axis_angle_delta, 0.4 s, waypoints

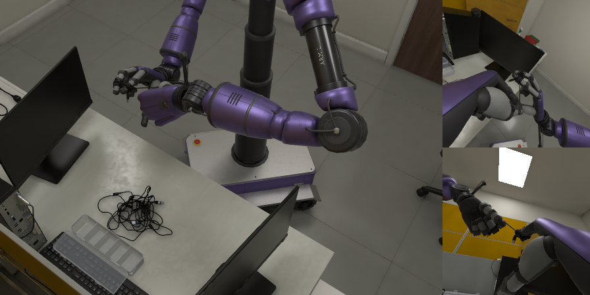R 564 231 970, 43 89 -16, 34 0 94, 168, tips 26 -19 216, 43 186 217, 12 184 219, -17 71 115, -37 68 105. L 451 243 1054, -13 -83 -55, -95 -6 32, 0, tips 28 -78 218, 31 -97 221, 11 -79 110, -18 -75 98, -38 -73 89. Camera 471 1529 2286, -12 -62 -78, -98 17 2

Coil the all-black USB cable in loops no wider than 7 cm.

right position: 0.3 -0.1 0.0; rotation: -0.01 0.87 0.49 1.6; thumb: 0.0 0.1 0.0; index: 0.0 0.4 -0.2; middle: -0.5 0.5 -0.1; ring: 0.0 -0.1 0.0; little: 0.0 0.0 -0.1
left position: -0.3 -0.1 0.0; rotation: -0.45 0.22 -0.86 1.1; thumb: 0.2 -2.6 -1.0; index: 0.3 3.1 -1.2; middle: 0.0 0.0 0.0; ring: 0.0 0.0 -0.1; little: 0.1 0.1 0.1
